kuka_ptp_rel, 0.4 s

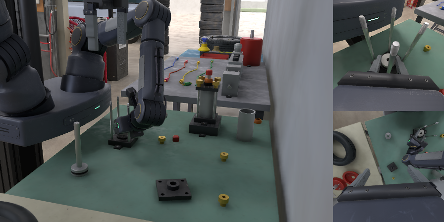R joints -4 8 14 95 -21 85 21, 397 -203 371, 0 0 -100, 0 100 0, 110. L joints -23 79 8 81 -21 93 17, 296 37 48, -68 51 -53, 60 80 0, 40. Torso joints 537. Base. Camera 814 -864 473, -36 88 -33, 92 38 3

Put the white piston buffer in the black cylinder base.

R: PTP_REL {A1 0.00, A2 0.10, A3 -0.01, A4 -0.12, A5 -0.01, A6 0.04, A7 -0.02}
L: PTP_REL {A1 0.25, A2 1.54, A3 -0.37, A4 -1.01, A5 -0.37, A6 -0.61, A7 -0.29}
L: GRIP(30.7)
